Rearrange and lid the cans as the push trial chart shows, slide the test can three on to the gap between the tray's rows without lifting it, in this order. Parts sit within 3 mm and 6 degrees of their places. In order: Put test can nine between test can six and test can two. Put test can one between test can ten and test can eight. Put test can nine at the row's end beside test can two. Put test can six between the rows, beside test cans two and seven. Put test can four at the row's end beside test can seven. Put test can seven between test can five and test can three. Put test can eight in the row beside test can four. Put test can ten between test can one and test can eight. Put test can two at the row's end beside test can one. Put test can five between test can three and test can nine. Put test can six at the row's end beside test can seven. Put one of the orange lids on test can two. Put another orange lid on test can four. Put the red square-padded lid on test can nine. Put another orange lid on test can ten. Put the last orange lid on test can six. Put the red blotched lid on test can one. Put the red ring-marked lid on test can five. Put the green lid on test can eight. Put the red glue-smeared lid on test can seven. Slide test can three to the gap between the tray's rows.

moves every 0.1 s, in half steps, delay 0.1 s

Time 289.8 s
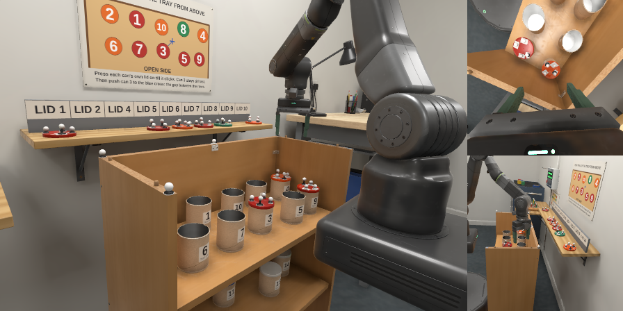C513 R553534498501600505402500519088e563417424

R459464592507488500500
R460468594507486500500
R459474596507484500500
R458478598509484501500
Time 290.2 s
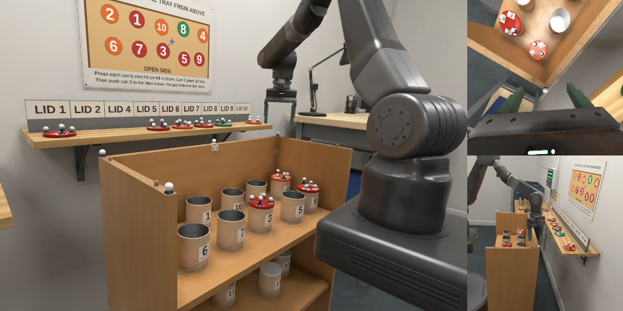C513 R544526518501600509400500510088e559423433

R458482598509486501500
R460484597509486501500
R460488597507488500500
R460490597504490500500
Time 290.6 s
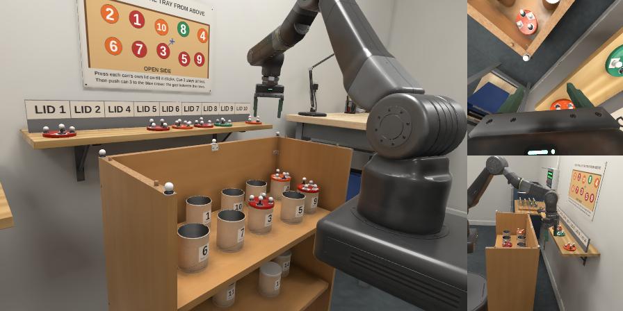C513 R535522539500599515400500499088e554434445

R462494591504494500500
R465494581
R473494558502498501500
R483496538
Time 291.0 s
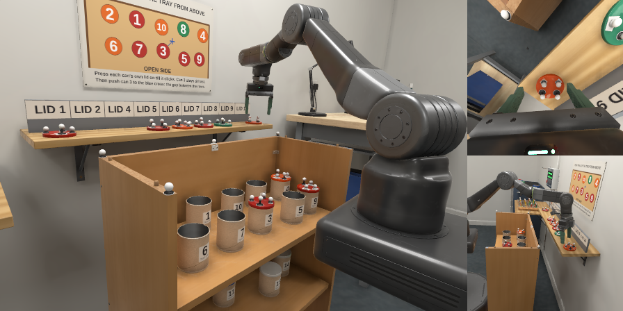C513 R527521559499599517400500494088e548454459

R493496519
hold
hold
hold
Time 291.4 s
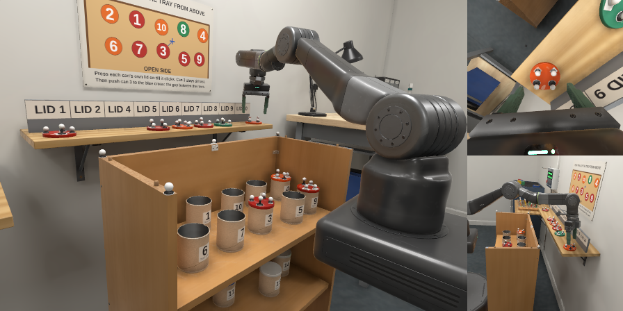C513 R525521565499599517400500493088e546464464

R498516496
R499534495503500499500
R499542495
R500538496
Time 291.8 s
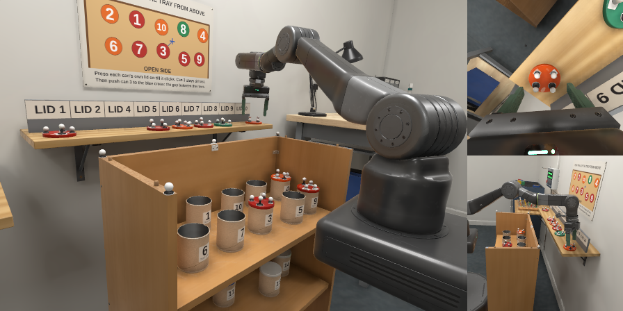C513 R525525564499598517400500493088e546463464

R499532497
R501520498
R500508496
hold
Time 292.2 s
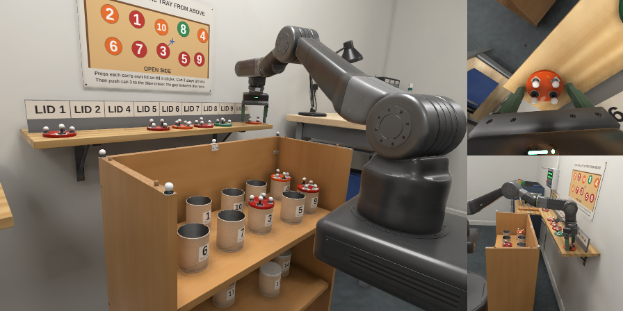C513 R525532564499598518400500493088e545463464

R499498497
R501498498500500500480
hold
hold
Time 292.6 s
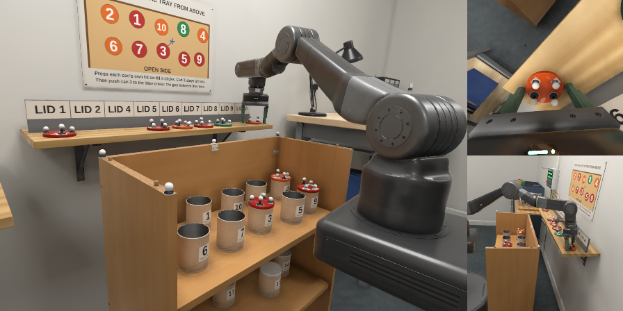C513 R525532564499598518400500493088e545463464

hold
R500496496
R500488488
R499480474500500500494
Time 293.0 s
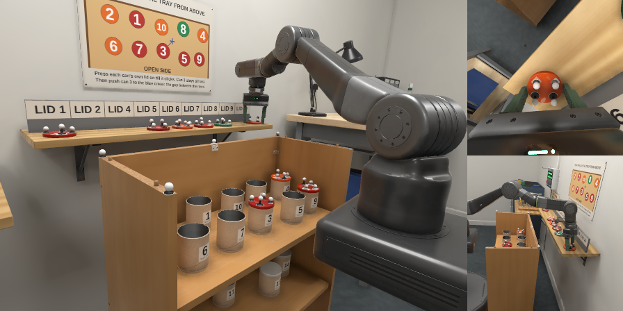C513 R525532564499598518400500493072e546463464

R499478449
R500482424
R500488403
R501494394
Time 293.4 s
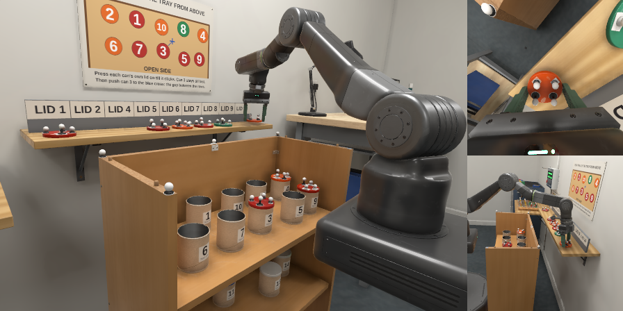C513 R525529555499598518400500493070e547450456

R500498392
R500500392
R498502391
R497504390
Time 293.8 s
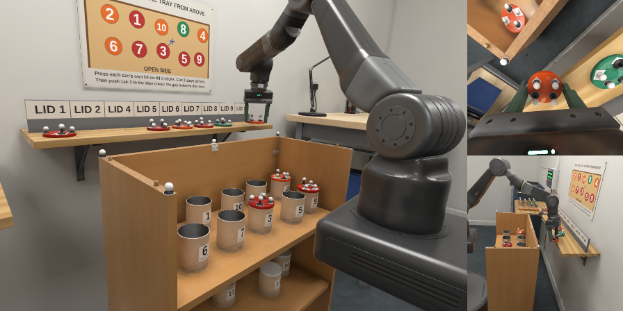C513 R525529532499598518400500493070e549433441

R495506389
R496508391
R495508393
R493510392
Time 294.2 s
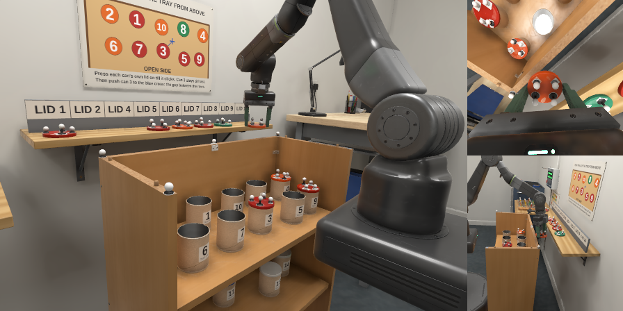C513 R524530509499598518400500493070e551422426

R490516393
R486522395
R481532401
R475542407
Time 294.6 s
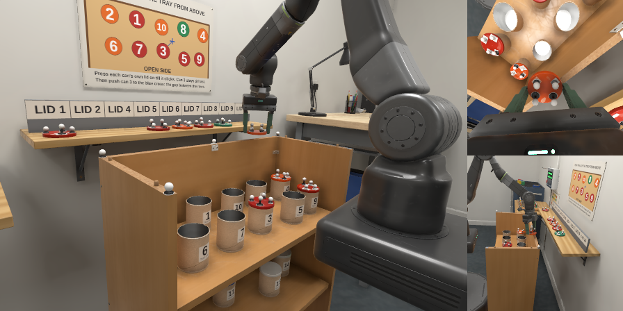C513 R521534487499598518400500493070e552415414

R468554415
R463562421
R459570430
R457572438
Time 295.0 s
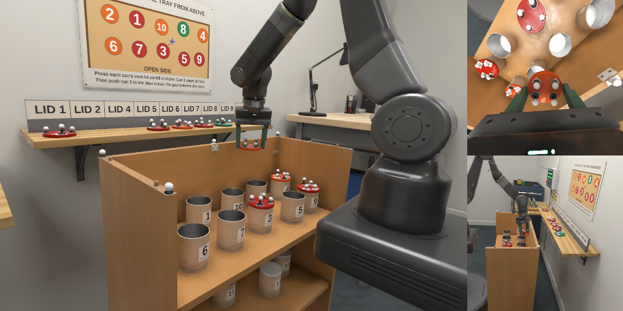C513 R515545469499598518400501493070e546416409

R457572450
R460566461
R472550472
R482532483
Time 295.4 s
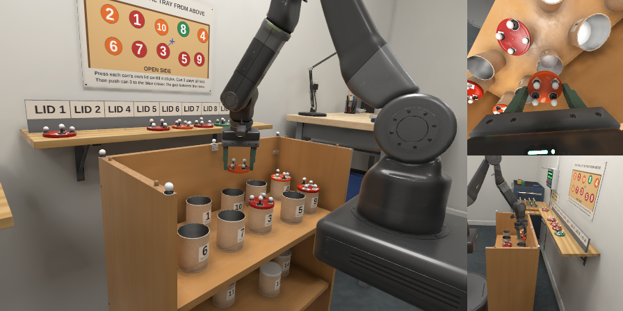C513 R505560458500598518400501493070e532423410

R492514491
hold
hold
hold
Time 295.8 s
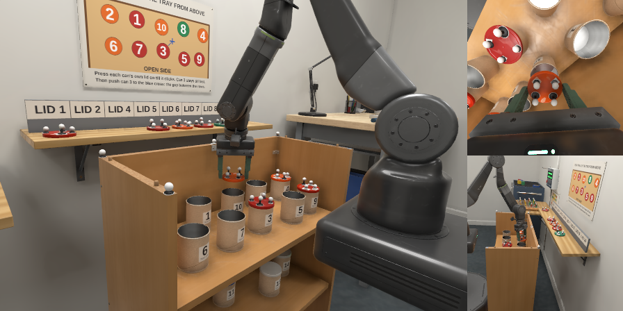C513 R503565455499598518400500493070e528425411

hold
R502500501
hold
hold
R502498501
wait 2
R502512497
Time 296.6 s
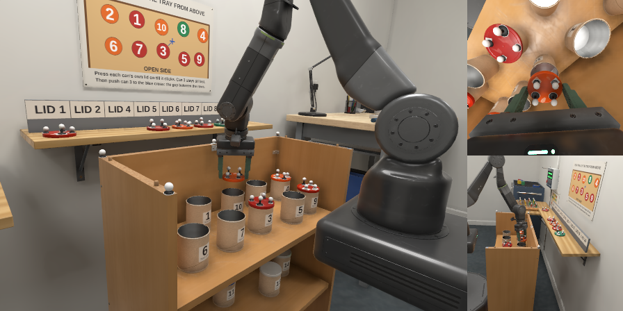C513 R503565456499598518400500493070e528426411

R502526497500500500490
R502534497
R502536497
R502532497
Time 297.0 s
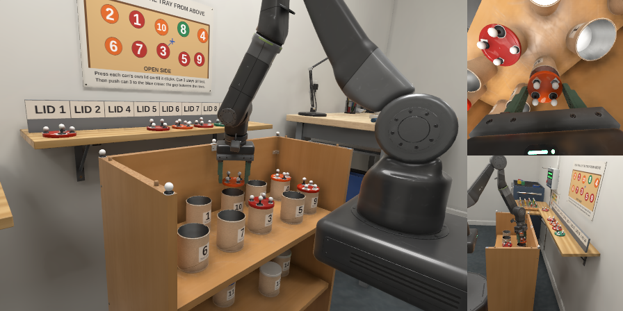C513 R503570456499598517400501493070e525429413

R503524499
R503516499502500501490
R503514499502500501490
R501514498
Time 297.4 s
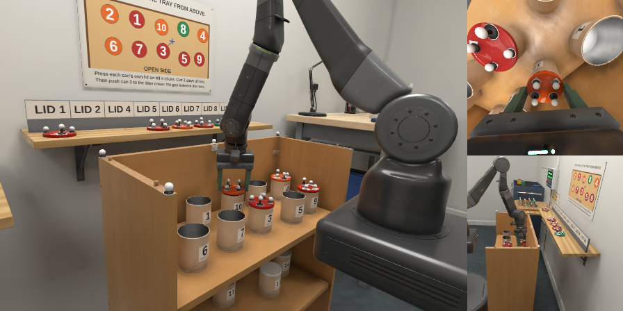C513 R503575455499598518400500493073e521433416

R501516498
R500518500
R500520500
R502520501
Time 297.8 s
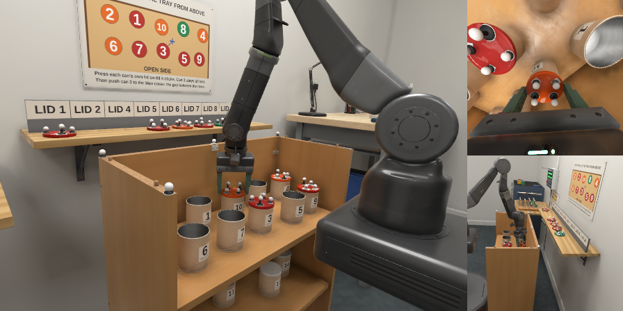C513 R503577455499598519400500493075e520434417

hold
hold
R502510501
R500502500498500499512
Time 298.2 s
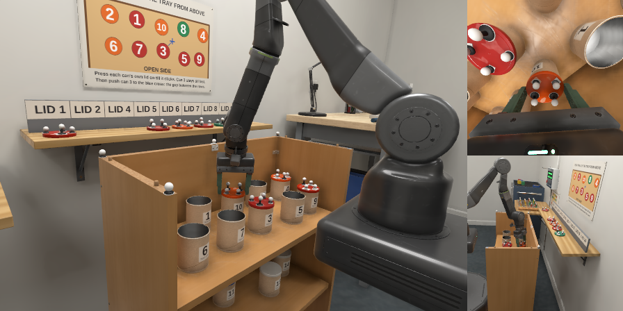C513 R503578455499598519400500493076e520434417

R500500500
hold
hold
hold
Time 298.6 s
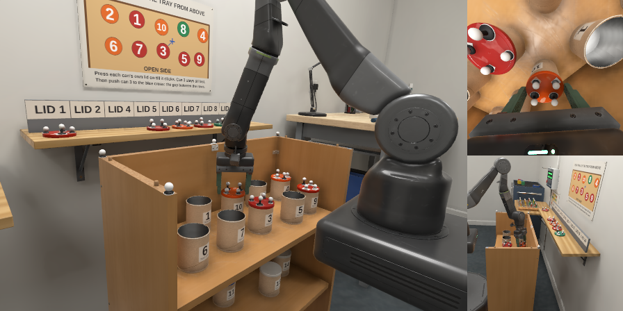C513 R503578455499598518400500493087e520434416

hold
R503496499
R503482499
R500466500
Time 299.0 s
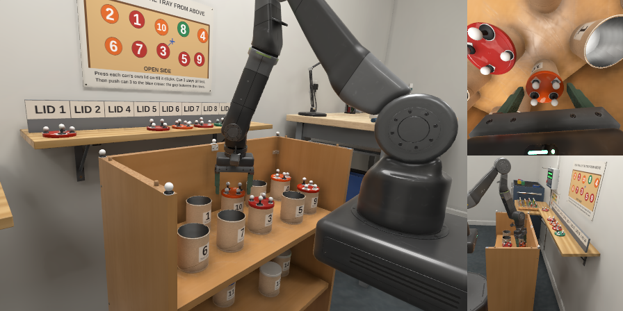C513 R503577455499598518400500493088e520434417

R498440499
R498420499497500501500
R498402499
R496396500
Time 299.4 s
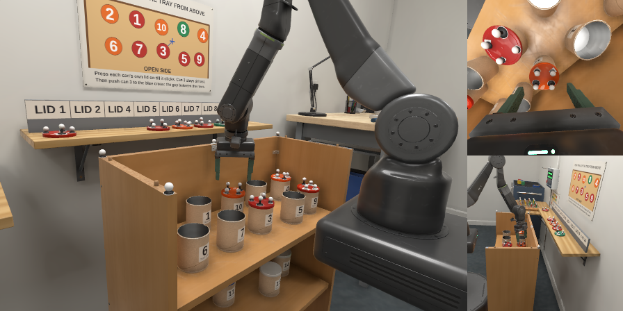C513 R503563455499599517400500493088e527426411

R491392499498500499500
R485394503
R477396512497500498500
R466402522
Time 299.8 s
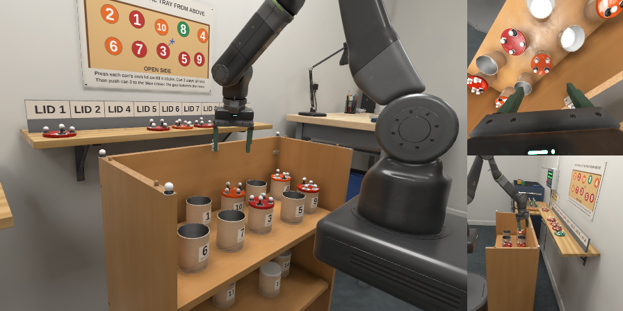C513 R500541456499599516400500493088e541415402

R455416539497500501500
R444432553497500501500
R435448564
R430462570498500499500
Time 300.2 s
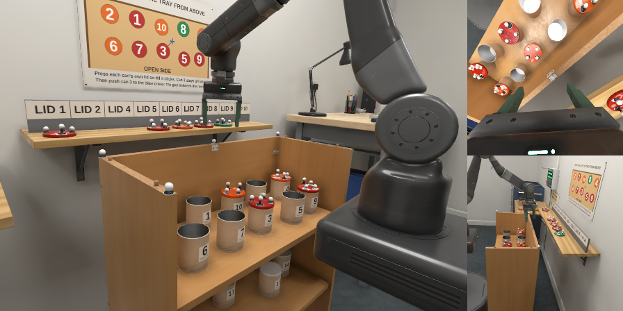C513 R490524465499599514400500493088e544414401

R427476571497500501500
R424486572497500501500
R423494573
R424500572
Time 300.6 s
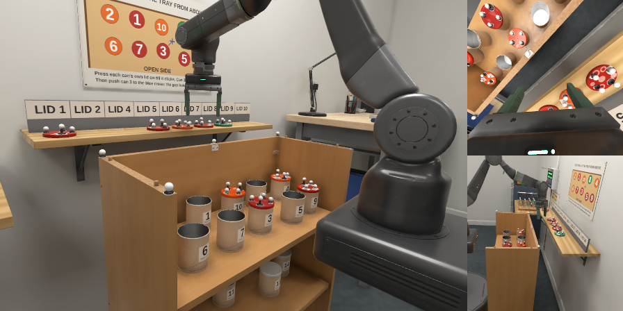C513 R473519481499599512400500493088e533422410

R428504565499500502500
R437506558
R452506544500500500500
R470504529
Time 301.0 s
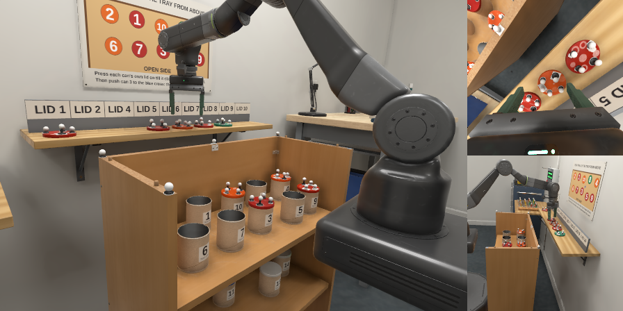C513 R459520494499599511400500493088e521436421

R485502514
hold
hold
hold
R501516498
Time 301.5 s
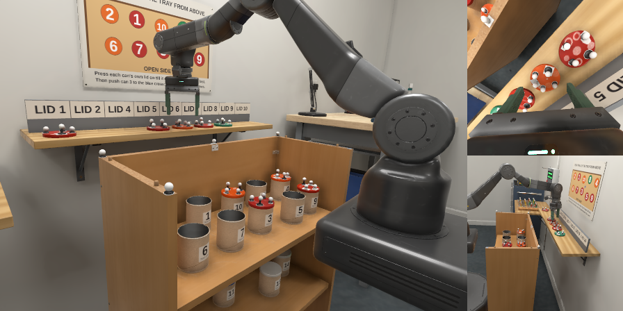C513 R456521497500599511400500493088e517442424

R501534498499500502500
R501544498
R503540499
R501530498
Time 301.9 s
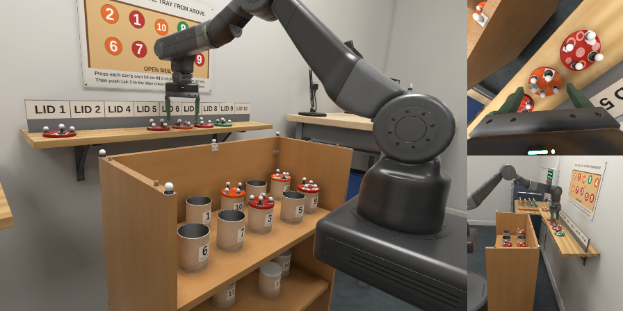C513 R455527497499599510400500493088e516443425

R501520498
R501510498
hold
hold
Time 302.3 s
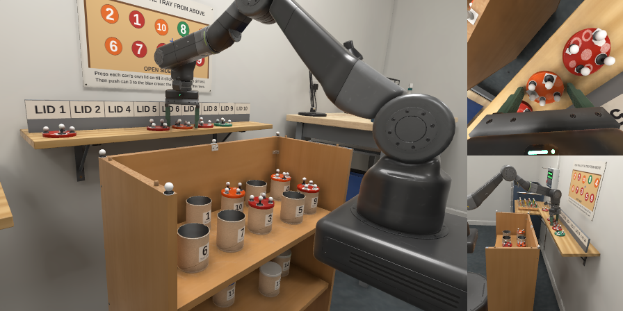C513 R455532497499599510400500493088e515444426

R503498499500500500480
hold
hold
hold
hold
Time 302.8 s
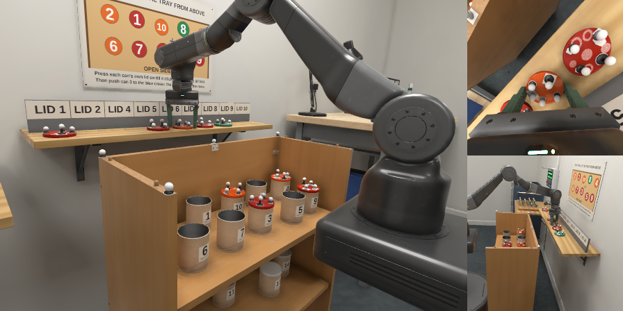C513 R455532497499599510400500493075e515444426

hold
R501496498
R507486492
R517474482500500500494
R538466462
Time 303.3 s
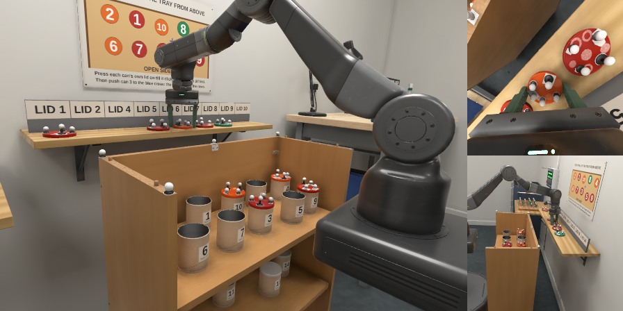C513 R456531496499599510400500493072e516444425

R554464443
R562468428
R562478416
R554496406
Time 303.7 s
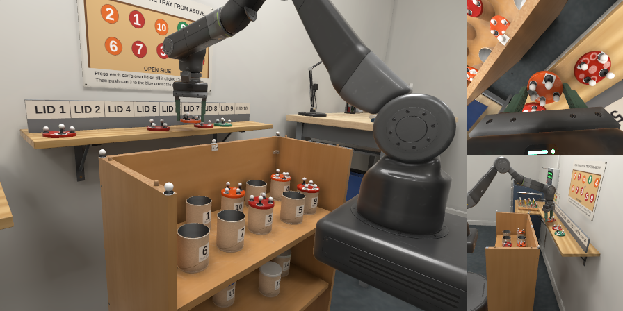C513 R466525486499599511400499493071e525431417

R544510399
R533522394
R524530394
R517536394
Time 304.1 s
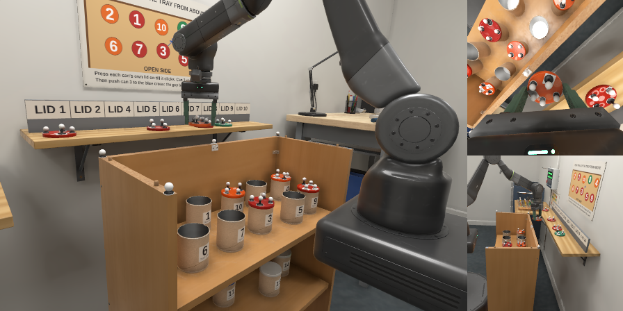C513 R475526465499599511400500493071e534420405

R514538395
R511540396
R509544397
R509546397
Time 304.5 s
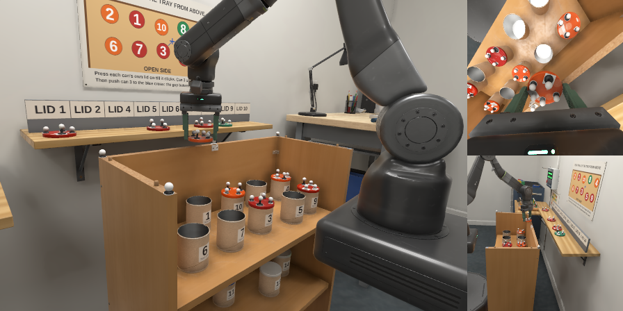C513 R478535442499599511400500493071e535416395

R508548398
R508550398
R507552400
R507554403
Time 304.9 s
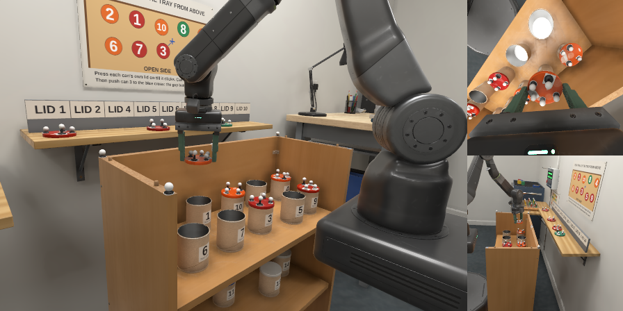C513 R479545421499599511400500493071e532417386

R506558406
R504558412
R505554422
R505542443
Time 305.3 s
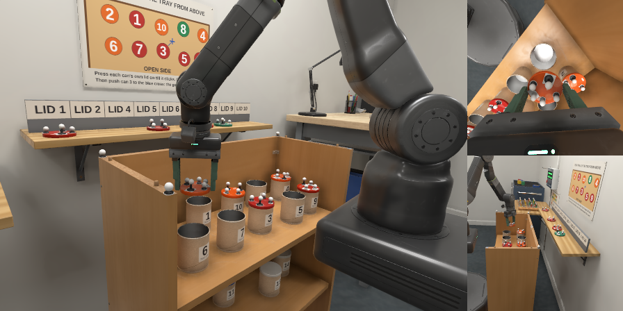C513 R480558401499599511400500493071e525420377

R503528463
R503514483
hold
R502498501
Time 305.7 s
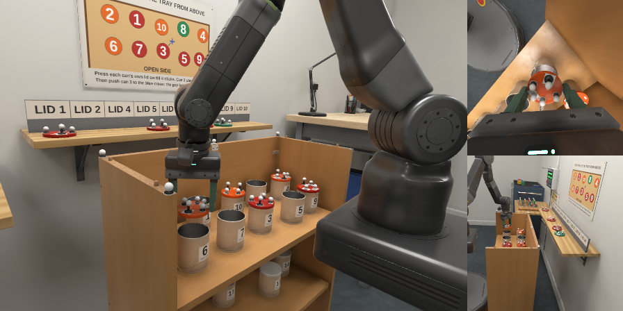C513 R481565392499599511400500493071e520424371

hold
R502500501
R503512499
R503526499500500500490
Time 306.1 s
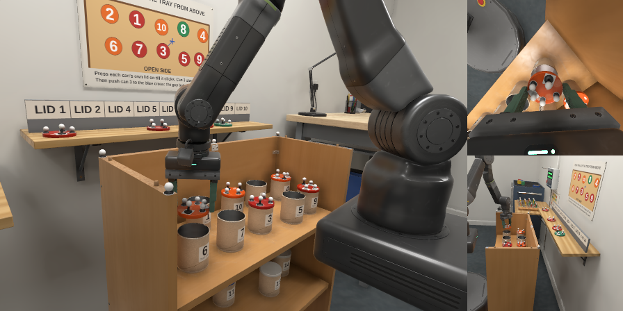C513 R481565392499599510400500493071e520424372

R503534499
R503536499
R503532499
R502526501
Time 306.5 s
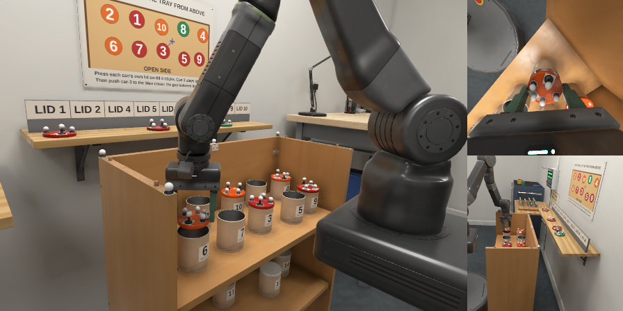C513 R481571391499599510400500493070e514428371

R500518500500500500490
R502514501500500500490
R503512499
R502516501
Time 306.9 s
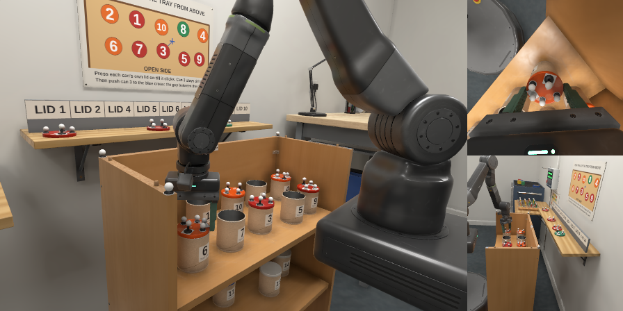C513 R481576391500599510400500493074e510432371

R500522500
R502518501
R502518501
hold
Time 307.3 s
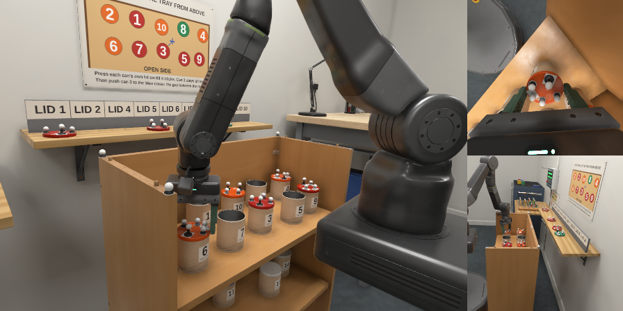C513 R481578391499599511400500493075e509433371

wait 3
R502508501
R502500501500500500512
hold
R502500501
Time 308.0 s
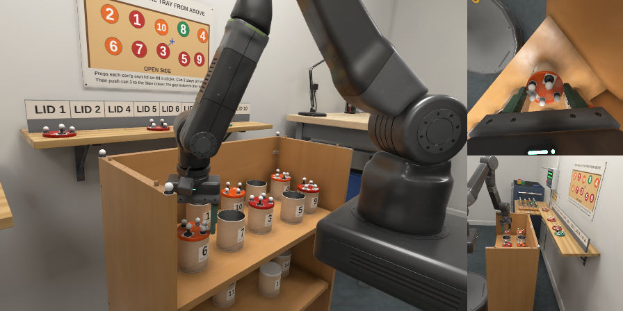C513 R481578391499599511400500493076e509433371

hold
R502494501
R501482503
R501464505500498500500
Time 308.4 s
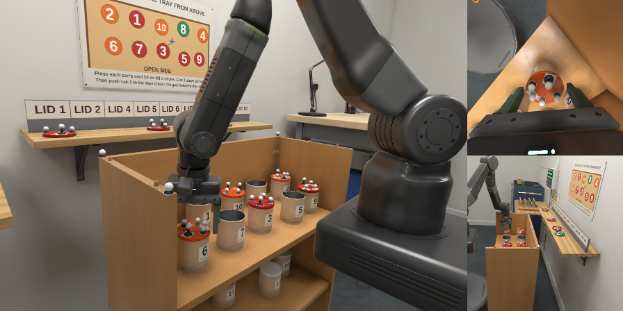C513 R481577391499599511400500493088e509433371

R501440514502492501500
R498420527501484503500
R498408543502476504500
R494406554504468505500
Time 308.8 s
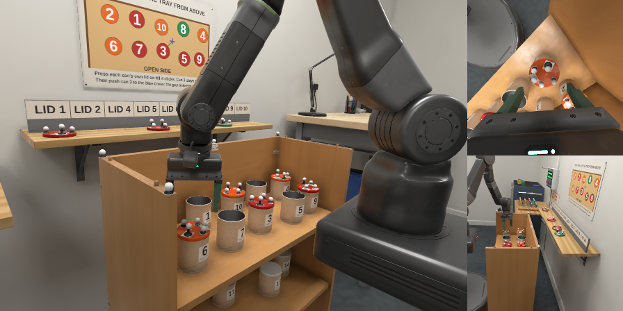C513 R480564395497599511401499485088e519425373

R482412559505464503500
R467420557505464503500
R446428554505464503500
R427436550505462503500
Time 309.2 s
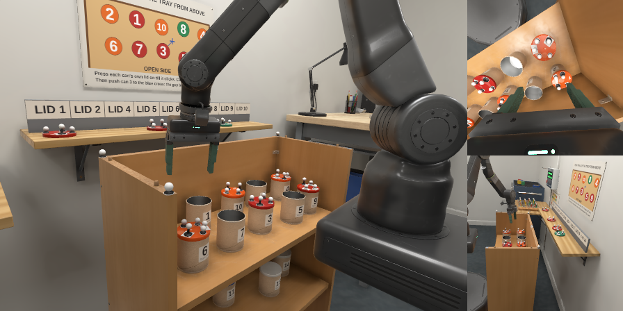C513 R475545407491599513408497460088e533416379

R412446544504462505500
R406454538506462506500
R402460534506462506500
R400464530504462505500
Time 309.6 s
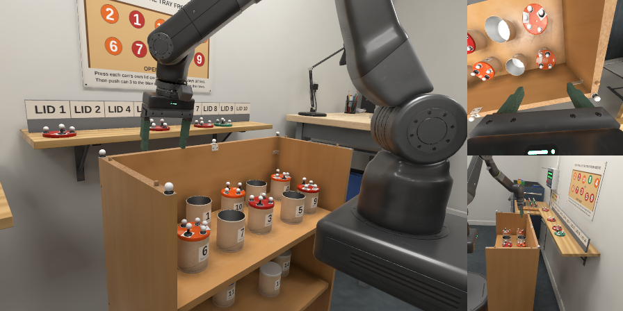C513 R456534417484598513423496436088e532417382

R396468528504464505500
R395472525506464506500
R394474524506462506500
R395474522504462505500
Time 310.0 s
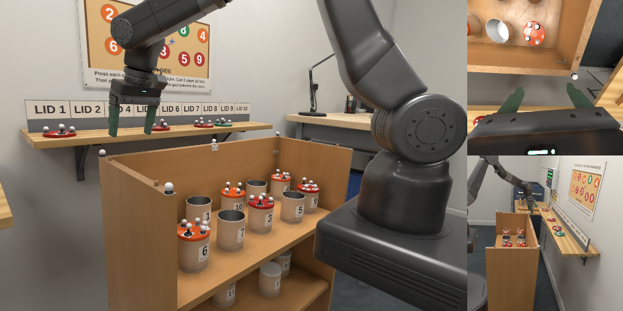C513 R433528422478597511444497417088e522423386

R395476522504462505500
R394480520506464506500
R393482517506464506500
R394482515503464506500
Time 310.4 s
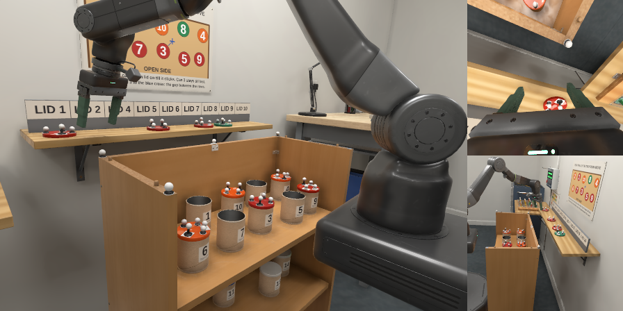C513 R410524427473596508469499405088e509434389

R400484517503470506500
R409486514502480504500
R432490509501490503500
R455492506501496503500
